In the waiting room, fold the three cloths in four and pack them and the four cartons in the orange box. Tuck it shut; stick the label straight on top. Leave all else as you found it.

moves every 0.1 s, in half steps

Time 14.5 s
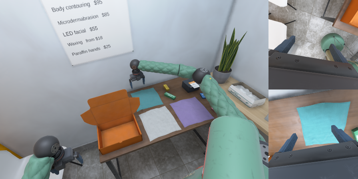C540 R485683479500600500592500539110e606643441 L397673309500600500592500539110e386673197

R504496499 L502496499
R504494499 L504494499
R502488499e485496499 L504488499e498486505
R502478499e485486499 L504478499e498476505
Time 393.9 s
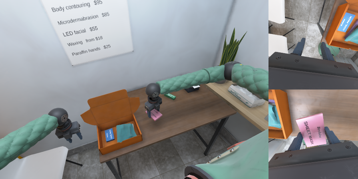C540 R510680392500600500582500557069e634621415 L393670346500600500595500530050e369572228

R407494469500526500500e392526499
R405494469501526502500e390524494
R405496469501526502500e390522489
R404496472501524502500e392518487
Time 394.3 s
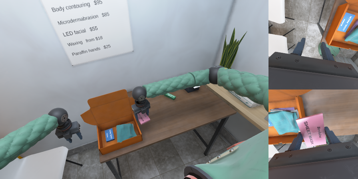C540 R490680386500600500591500541069e613625415 L393670346500600500595500530050e369572228

R402496473501520502500e390516483
R403496476501512502500e392512480
R399498476500506500500e386508476
R395498477e386504472
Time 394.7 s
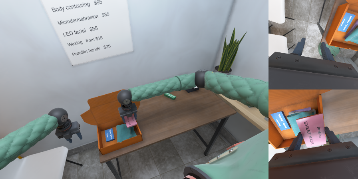C540 R468680381501600500595499531069e591628411 L393670345500600500595500530050e369572228

R393500478e384500466
R395502479e390498464
R401504483e396498462
R406506486e403498459
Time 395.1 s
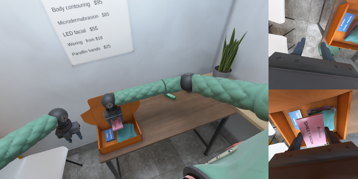C540 R446681378501600500595499531069e569627405 L393670345500600500595500530050e369572228

R420514490e416500459
R430526493
R448556497
R465582497
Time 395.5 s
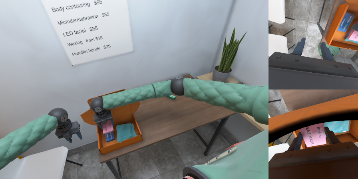C540 R430688376501600500595499531069e555628398 L393670345500600500595500530050e369572228

R485594499
R498586501e485536469
R504568501e488526477
R502544499e486518479
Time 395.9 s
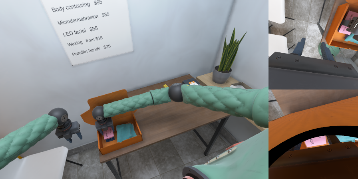C540 R428706377501600500595499531069e553635393 L393670346500600500595500530050e369572228

R504524499
R502506499
R502496499501500502500
hold
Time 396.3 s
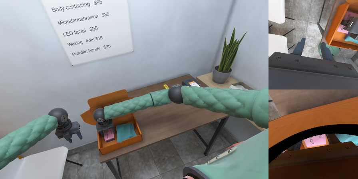C540 R428709376500600500595500531069e553637392 L393670345500600500595500530050e369572228

hold
R504500501
R504504501
R504506501
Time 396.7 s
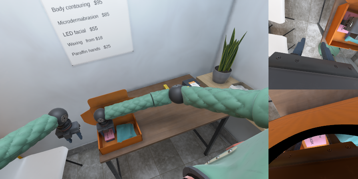C540 R428710377500600500595500531069e553637392 L393670346500600500595500530050e369572228

R504506501498500501500
hold
R504496499500500500500
hold
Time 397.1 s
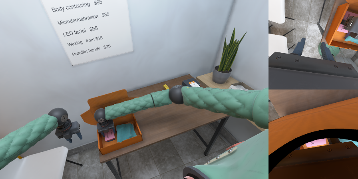C540 R428711377500600500595500531069e553638391 L393670345500600500595500530050e369572228

hold
R502496499
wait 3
R502496499500500500508
hold
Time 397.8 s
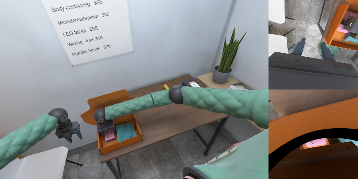C540 R428711377500600500595500531072e553638391 L393670346500600500595500530050e369572228

hold
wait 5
R506496498
hold
hold
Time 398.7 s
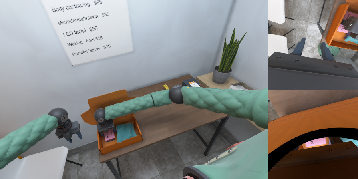C540 R428711377500600500595500531077e554638392 L393670346500600500595500530050e369572228

hold
R502478499
R501456497
R501432497
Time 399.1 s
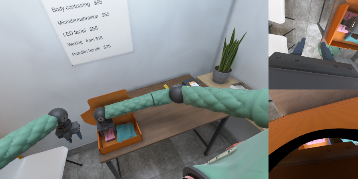C540 R428707377500600500595500531077e554636392 L393670346500600500595500530050e369572228

R504418499502502499497
R512406498500502500496e496460518
R527404497500500500500
R551418499500500500497
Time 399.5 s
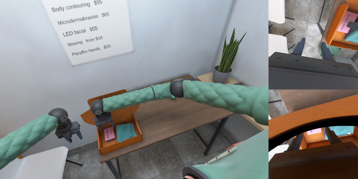C540 R430689377500600500595500530073e556629398 L393670346500600500595500530050e369572228

R574444500
R591464505500500500497
R599480506e575502533
R607490509500500500497e583502533
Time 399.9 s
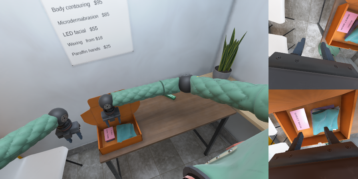C540 R447681377499600501595501530067e571628405 L393670346500600500595500530050e369572228

R611492515e591504530
R612496518e593506525
R614498524499500498497e597502524
R608498530e596498520
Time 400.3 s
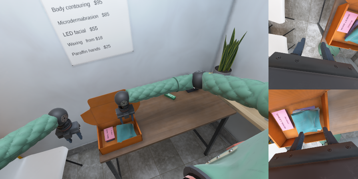C540 R470680380499600501595501530061e593628411 L393670345500600500595500530050e369572228

R604498536e594496516
R597498543e591494513
R595500549499500498497e591490511
R595502554e591490507
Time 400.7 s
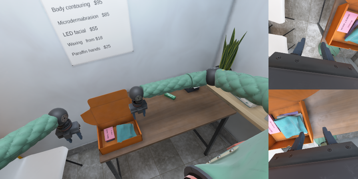C540 R490680389500600501595500531058e614626414 L393670345500600500595500530050e369572228

R594502558e592488504
R591502560e589486501
R587502563e584484498
R586504565e583484495
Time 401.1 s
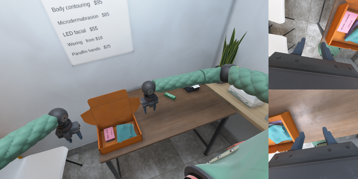C540 R509681401500600500595500531058e635623414 L393670346500600500595500530050e369572228

R584504566500500500497e578484492
R577506564500498500500e569484491
R575506565500492500500e563484491
R574508574500484500500e558482490
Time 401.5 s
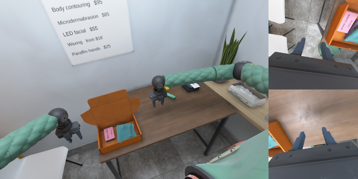C540 R525682415500600500594500533055e652619412 L393670345500600500595500530050e369572228

R568508580500480500500e548482492
R565510590500476500500e538482493
R562514595500474500497e532482495
R560518600502476499500
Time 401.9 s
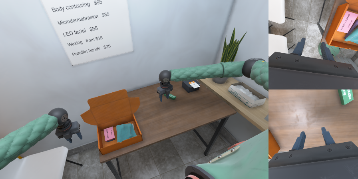C540 R539685433500600500588500548052e663615410 L393670345500600500595500530050e369572228

R554520602502476499500
R550524595500476500500
R546526590501476502500
R543532580503474501500
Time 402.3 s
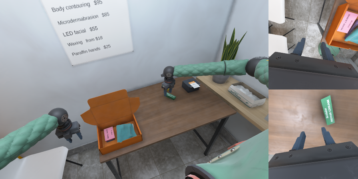C540 R550691453500600499578501563052e667613409 L393670346500600500595500530050e369572228

R539536569502476499497e487502505
R534548554502484499500
R525556542
R519558525500498500500
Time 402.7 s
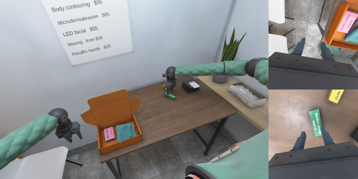C540 R556701465500600500570500571049e666615408 L393670346500600500595500530050e369572228

R512544515
R508524506
hold
hold
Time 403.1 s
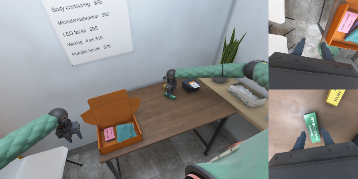C540 R558707468500600500570500572049e665617408 L393670346500600500595500530050e369572227

hold
R502504499
R500512500500500500497
R500516500500500500497
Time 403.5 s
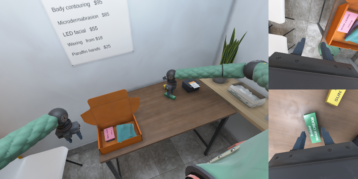C540 R558709468500600500570500572049e664618408 L393670345500600500595500530050e369572228

R503514501
R502514499
R502514499
R502514499
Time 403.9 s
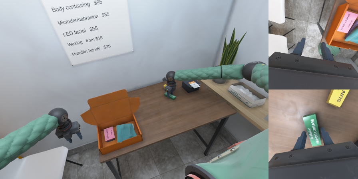C540 R557712468500600500570500572046e663620408 L393670346500600500595500530050e369572228

R502514499
R502508499
R502502499502500499497
hold
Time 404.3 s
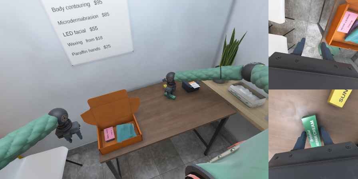C540 R558714468500600500570500572046e663621407 L393670346500600500595500530050e369572228

hold
R502496499
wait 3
R502498499500500500497
R502498499500500500496
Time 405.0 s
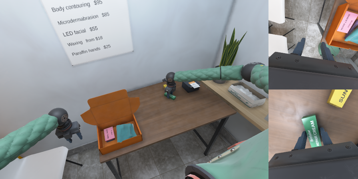C540 R557714468501600501570499572043e663621408 L393670346500600500595500530050e369572228

hold
R504496499501500502497
hold
R504498499500500500497
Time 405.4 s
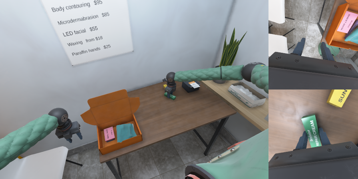C540 R558714468500600501570499572036e663621407 L393670346500600500595500530050e369572228

R501498497
R501498497500500500497
hold
R502498499
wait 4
R502500499
hold
hold
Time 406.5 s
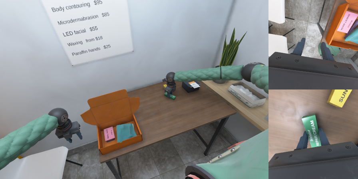C540 R557714468500600501570499572033e663621407 L393670345500600500595500530050e369572228

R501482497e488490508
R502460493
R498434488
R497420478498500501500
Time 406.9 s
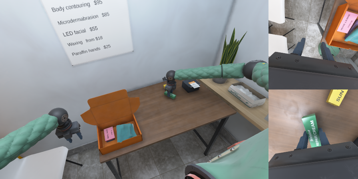C540 R557708467500600501570499572033e665617408 L393670346500600500595500530050e369572228

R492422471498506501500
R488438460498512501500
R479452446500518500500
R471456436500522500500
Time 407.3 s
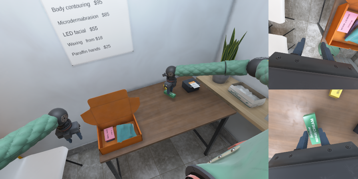C540 R554694459500600500575500566034e668613408 L393670345500600500595500530050e369572227

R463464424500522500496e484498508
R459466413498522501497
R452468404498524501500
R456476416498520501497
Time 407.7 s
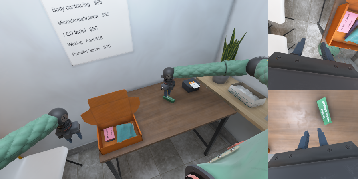C540 R545687442500600500585500553028e666613409 L393670345500600500595500530050e369572228

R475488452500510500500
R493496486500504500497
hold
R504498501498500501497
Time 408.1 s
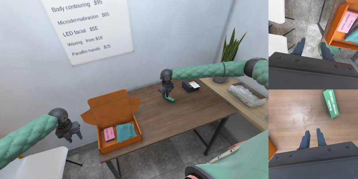C540 R541686436500600500588500548022e664615409 L393670346500600500595500530050e369572228

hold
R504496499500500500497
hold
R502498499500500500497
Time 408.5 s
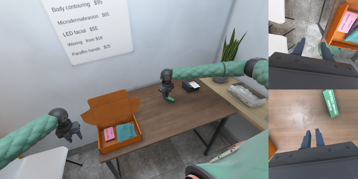C540 R541686436500600500588500548016e664614409 L393670345500600500595500530050e369572228

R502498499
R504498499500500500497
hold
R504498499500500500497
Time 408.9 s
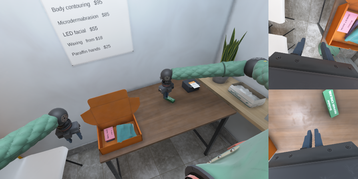C540 R541686436500600500588500548010e664614409 L393670346500600500595500530050e369572228

hold
R502498499500500500505
R508500510501496502500
R515502524501492502513
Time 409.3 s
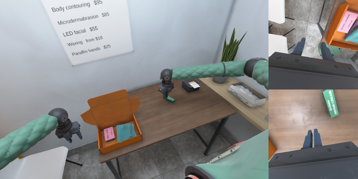C540 R541686437500600500587500549007e664614409 L393670345500600500595500530050e369572228

R526510540500488500500
R530518551500484500515
R534528554500482500500
R532534555502480499516
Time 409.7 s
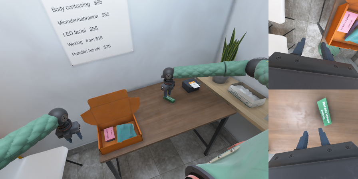C540 R547690446500600499582500558034e666614408 L393670346500600500595500530050e369572228

R530540551502478499500
R526544544501478502500
R523548535501486502500e485514501
R517550526502494499500e480516503
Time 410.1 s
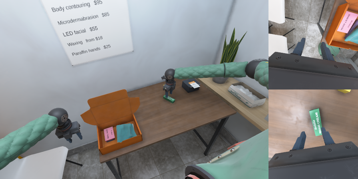C540 R552700456500600500573501569050e667616408 L393670346500600500595500530050e369572228

R510542518
R508534510
R506516506
hold
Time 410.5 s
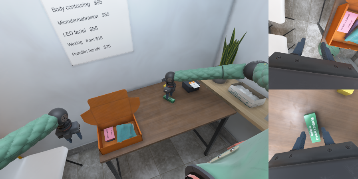C540 R554707459500600500572500569050e665618407 L393670346500600500595500530050e369573227

hold
hold
hold
R501506497
R501514497498500501497
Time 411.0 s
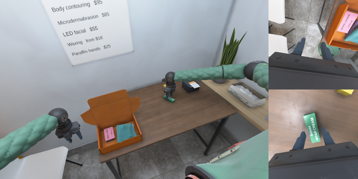C540 R554708459500600500572499569050e665619407 L393670345500600500595500530050e369572228

R501518497
R502516499501500502500
R502516499
R504516499500500500497
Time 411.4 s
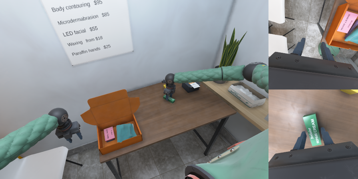C540 R554712459500600500572500569047e664621407 L393670346500600500595500530050e369572228

R502516499500500500500
R502516499
hold
hold
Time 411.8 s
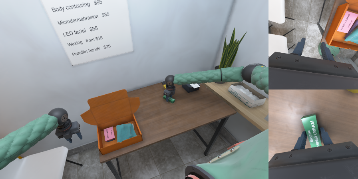C540 R554715459500600500572500569044e664622407 L393670346500600500595500530050e369573228

R502498499
hold
R502498499500500500497
hold
R502498499500500500497
